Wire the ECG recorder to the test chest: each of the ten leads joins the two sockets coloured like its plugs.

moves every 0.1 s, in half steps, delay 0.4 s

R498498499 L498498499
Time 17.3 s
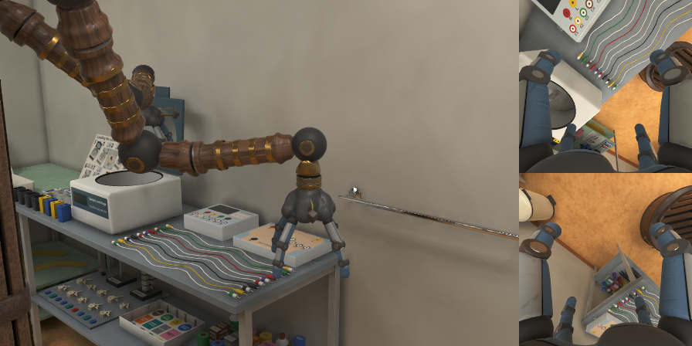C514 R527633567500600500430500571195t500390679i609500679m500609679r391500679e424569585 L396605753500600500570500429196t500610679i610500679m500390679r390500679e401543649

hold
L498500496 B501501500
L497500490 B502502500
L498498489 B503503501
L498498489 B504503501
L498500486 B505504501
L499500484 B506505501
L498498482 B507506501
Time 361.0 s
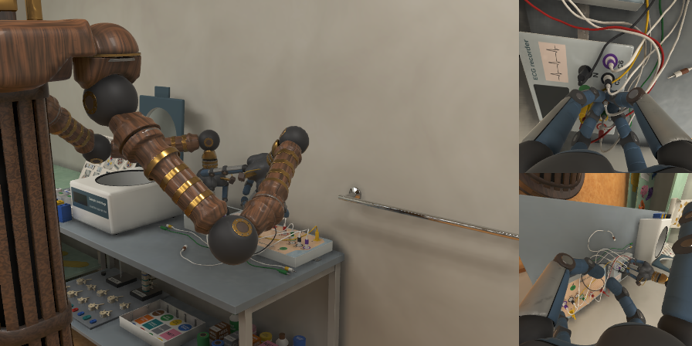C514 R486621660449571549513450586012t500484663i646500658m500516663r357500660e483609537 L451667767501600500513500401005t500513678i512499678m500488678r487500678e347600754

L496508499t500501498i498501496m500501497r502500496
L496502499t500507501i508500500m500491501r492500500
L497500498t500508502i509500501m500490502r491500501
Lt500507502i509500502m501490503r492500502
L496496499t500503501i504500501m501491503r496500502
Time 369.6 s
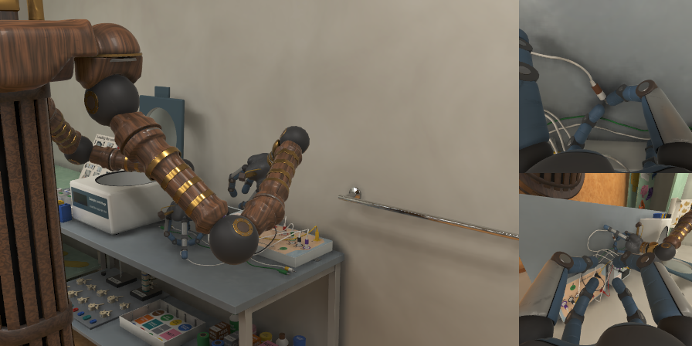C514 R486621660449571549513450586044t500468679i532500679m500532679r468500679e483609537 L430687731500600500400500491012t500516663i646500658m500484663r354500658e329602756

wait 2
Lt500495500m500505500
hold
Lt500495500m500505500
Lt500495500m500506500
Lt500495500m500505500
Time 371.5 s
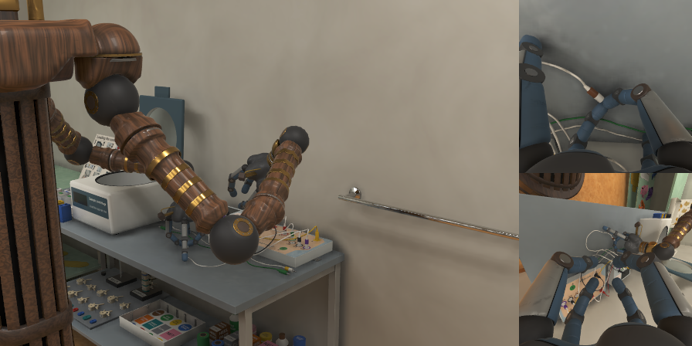C514 R486620661449571549513450586044t500468679i532500679m500532679r468500679e483609539 L430687731500600500400500491000t500508663i632500669m500492663r369500668e329602756

R440464595e544484587 L508426489483486493500i498500501r507500503
R451470576e533486572 L515420479475476487500i496500502
R465480549e519490550 L524420470464466482500
R481488523 L527422465456460479500
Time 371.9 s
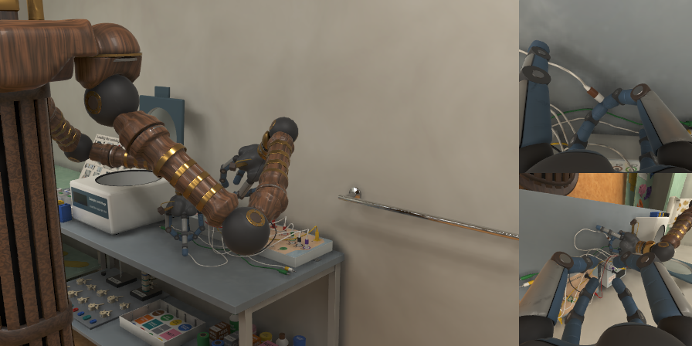C514 R476614678449571548512451586044t500468679i532500679m500532679r468500679e493605553 L430679730501600499401501490000t500508663i625500673m500492663r379500674e328598758

R493494507 L529424462453458479500i497500501
R497498500 L532428461452456478500
R497500500 L532430461453456477500i497500501
R492508504 L527438465459462478500i496500501e467558443
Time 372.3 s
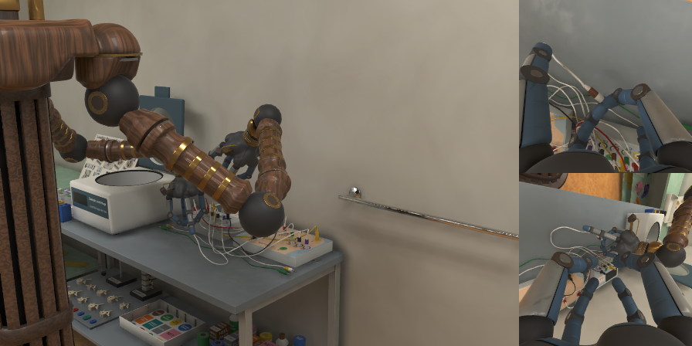C514 R467609693449571548512451586044t500468679i532500679m500532679r468500679e498602564 L435662725514597479405507469000t500508663i622500675m500492663r384500676e321603755

R484518513 L521450471465470483500e477546449
R474532523 L514466480475478487500e486536461
R463546532 L507482490486488492500
R456556538 L502494497
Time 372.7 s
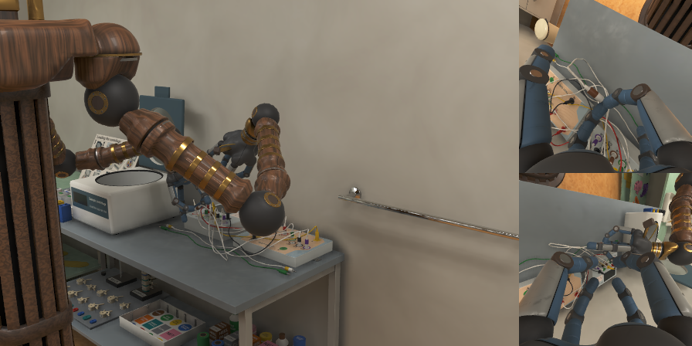C514 R467609693449571549513450586044t500468679i532500679m500532679r468500679e498603565 L443646716539581457422505438000t500508663i618500676m500492663r384500677e313616744

R454560541 L498498499
R456556538
R463546532e484518526
R475532522e492510519
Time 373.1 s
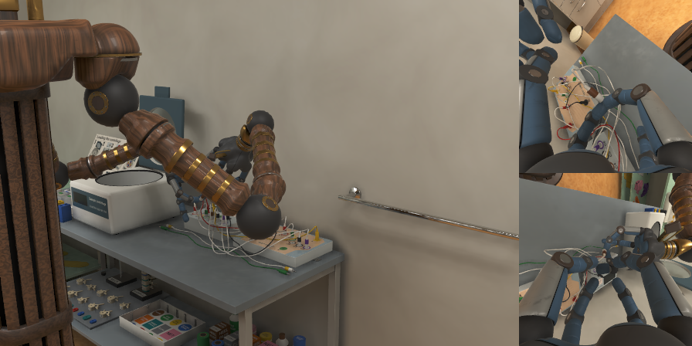C514 R460618699449571549513450586044t500468679i532500679m500532679r468500679e495609570 L446639713551571451431500427000t500508663i615500677m500492663r384500677e311621738

R486518510
R493506503
hold
hold
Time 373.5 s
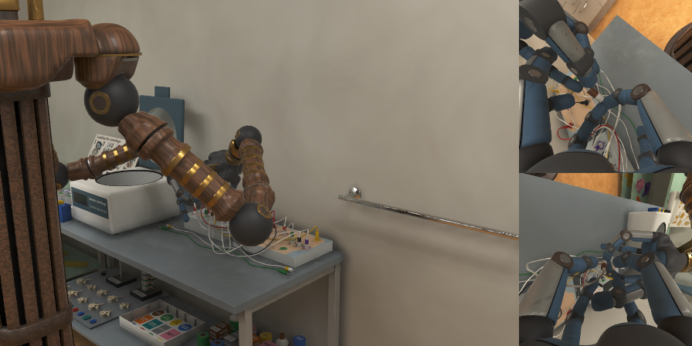C514 R452629707449571549513450586044t500468679i532500679m500532679r468500679e491613575 L446639713551570451431500428000t500508663i615500677m500492663r384500677e311621738

hold
hold
L500498497
R500498497 L500500497
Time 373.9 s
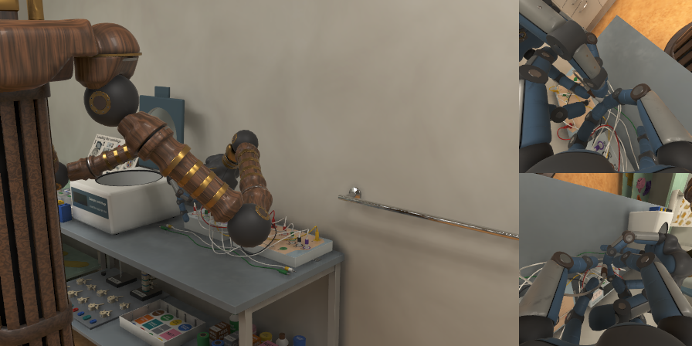C514 R451631708449571549513450586044t500468679i532500679m500532679r468500679e490614575 L446639713551571451431500428000t500508663i615500677m500492663r384500677e311621738

hold
hold
hold
R498500499t500504500i498500500m500498500r503500500
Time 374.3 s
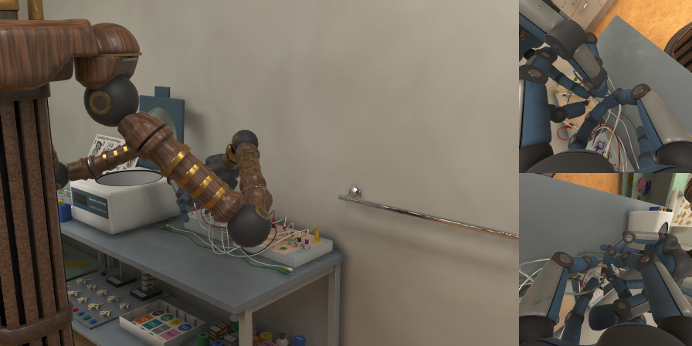C514 R451631708449571549513450586044t500468679i532500679m500532679r468500679e490614575 L446639713551571451431500428000t500508663i615500677m500492663r384500677e311621738

R498502499t500506500i495500500m500495500r506500500
R498504499t500506500
R498504499503502500500t500506499i495500500m500495500r506500499
Rt500506500i495500500m500495500r506500500
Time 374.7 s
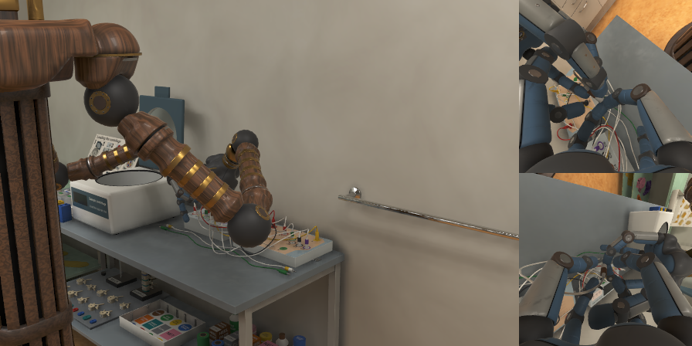C514 R451631708449571549513450586044t500468679i532500679m500532679r468500679e490614575 L446639713551571451431500428000t500508663i615500677m500492663r384500677e311621738

Rt500506500i495500500m500495500r505500500
Rt500505500i494500500m500495500r505500500
Rt500506500i494500500m500495500r506500500
Rt500506500i494500500m500495500r506500500
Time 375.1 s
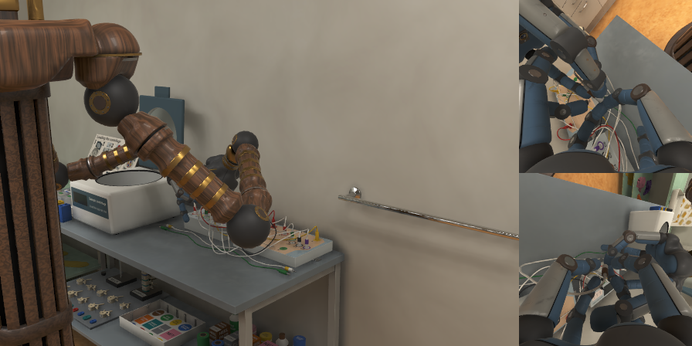C514 R451632708449570550514449585031t500476679i527500679m500527679r474500679e489615574 L446639713551571451431500428000t500508663i615500677m500492663r384500677e311621738

Rt500506500i494500500m500495500r506500500
Rt500501499i494500499m500494499r506500499
Ri494500499m500494500r506500499
Ri494500499m500495500r501500499
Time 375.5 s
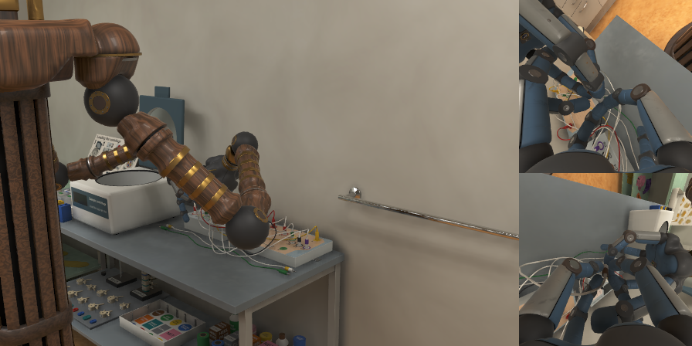C514 R451632708449570550514449585018t500483679i520500679m500521679r481500679e489615574 L446639713551571451431500428000t500508663i615500677m500492663r384500677e311621738

Ri499500500m500499500r502500499
R498500499t500515491i479501486m500481487r522500486 L500498497
Rt500526483i465501473m500466473r538500472
Rt500527482i463501470m500464471r539500469
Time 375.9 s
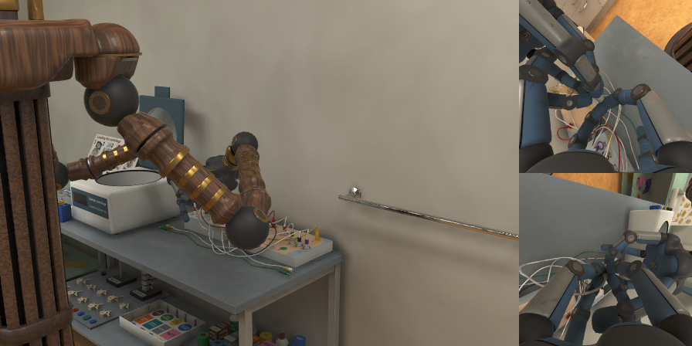C514 R451632708449570550514449585011t500484679i515499680m500515679r485500680e489615574 L446639713551570451431500428000t500508663i615500677m500492663r384500677e311621738

hold
Rr538500470 Lt500486488m500521481
Ri464500471 Lt500495496m500508494
Rt500525483 Lt500501500m500499500
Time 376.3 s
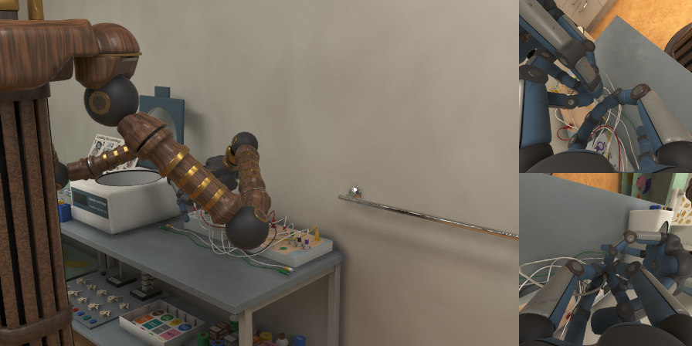C514 R451632708449570550514449585006t500487678i513500678m500513678r487500678e489615574 L446639712551571451431500428000t500508663i615500677m500492663r384500677e311621738

Lt500502500
Lt500503500m500498500
Lt500503500m500497500
Lt500506500i509500496m500493500r491500496
Li520500490r484500492
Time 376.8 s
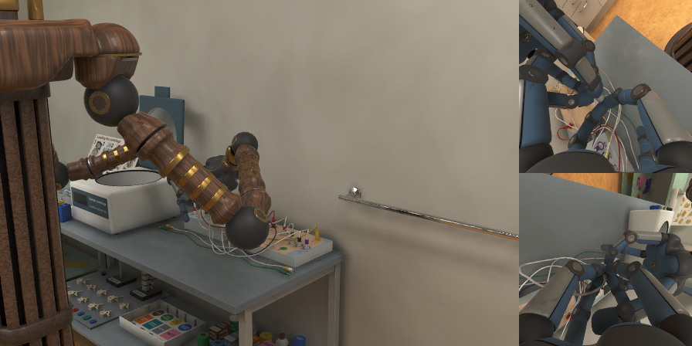C514 R451632708449570550514449585006t500487678i512500678m499513678r487500678e489615574 L446639713551571451431500428000t500509663i615500677m500492663r384500677e311621738

Li518500490r483500490
Li516500489r484500489
Li513500490r486500490
Li510500492
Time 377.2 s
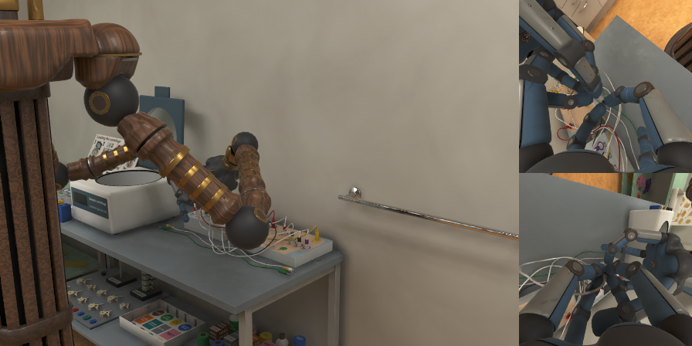C514 R451632708449570550514449585006t500487678i512500678m499513678r487500678e489615574 L446639712551571451431500428009t500515663i625500673m500486663r376500673e311621738

Li508500493r493500495
Rt500528480i460500466m501461467r542500465 L498498499i507500494
Rt500531476i456500460m501457461r546500459 L496500502i510500492r498500498
Rt500534473i452500455m501454456r550500453 L491506506i511500491
